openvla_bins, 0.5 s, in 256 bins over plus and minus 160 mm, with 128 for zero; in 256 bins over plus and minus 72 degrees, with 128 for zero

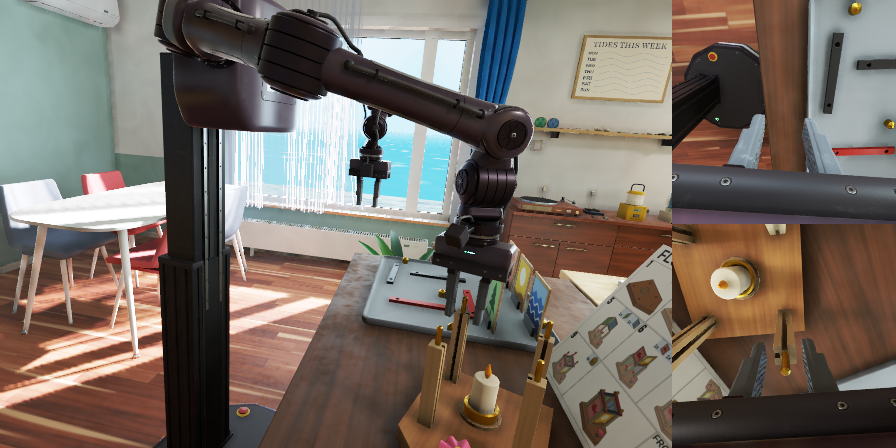R 205 141 610, -7 97 25, -83 -19 52, 34. L 90 -63 1098, -7 97 25, 94 14 -32, 36. Base. Camera 422, 7 -97 -25

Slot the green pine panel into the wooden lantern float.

66 95 73 127 145 132 48 128 128 128 128 128 128 84 128 128 128
